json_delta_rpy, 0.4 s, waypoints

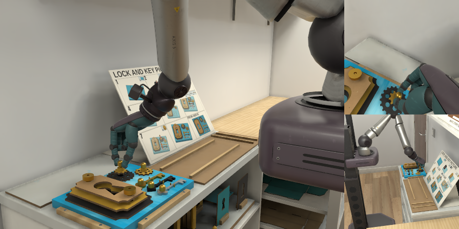R 531 9 58, 0 26 -97, 100 -1 0, 2, tips 15 34 125, 16 57 126, 7 44 68, -10 41 60, -22 41 55. Base. Camera 7 582 346, 53 -82 -22, -84 -55 0

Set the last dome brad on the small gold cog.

{"arm": {"position": {"x": 0.1, "y": 0.3, "z": -2.5}, "grip": 0.07, "thumb": {"thumb_x": -0.1, "thumb_y": -4.3, "thumb_z": 0.0}, "index": {"index_x": -0.5, "index_y": 3.6, "index_z": -0.2}, "middle": {"middle_x": 0.0, "middle_y": -0.4, "middle_z": -0.2}, "ring": {"ring_x": -0.1, "ring_y": 0.0, "ring_z": -0.6}, "little": {"little_x": 0.3, "little_y": 0.0, "little_z": 0.2}}}
